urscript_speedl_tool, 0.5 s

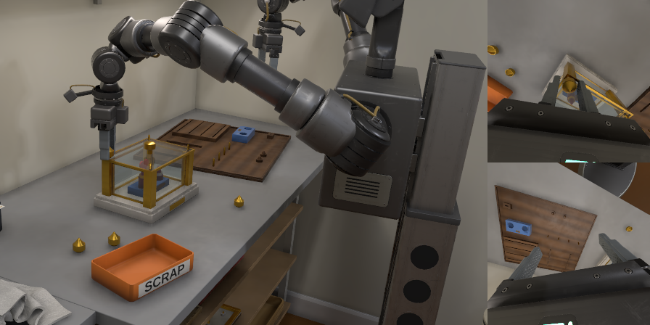R 93 340 1652, 0 100 0, 23 0 -97, 110. L -284 481 1292, 0 100 0, 8 0 100, 33. Base. Camera 1423, 3 35 94, 100 -8 0

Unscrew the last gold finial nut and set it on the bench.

speedl(in_tool([0.000, 0.000, 0.000, 0.00, 0.00, 0.00]), a=5) # right
rq_move(0) # right
speedl(in_tool([-0.001, 0.000, 0.001, 0.00, -0.01, 1.96]), a=5) # left
rq_move(178) # left
set_base([0.000, 0.000, 0.000])
